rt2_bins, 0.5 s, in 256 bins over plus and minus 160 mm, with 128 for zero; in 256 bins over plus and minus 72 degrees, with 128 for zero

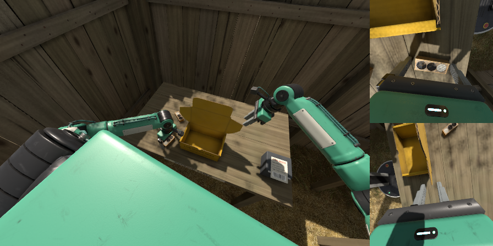R 623 -10 1033, -5 37 -93, 99 16 1, 30. L 436 339 814, -1 0 -100, -99 14 1, 103. Base. Camera 119 39 1567, 51 30 -80, 51 -86 0

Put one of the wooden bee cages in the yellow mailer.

0 128 128 128 128 128 128 186 128 127 128 128 127 128 81 128 128 128
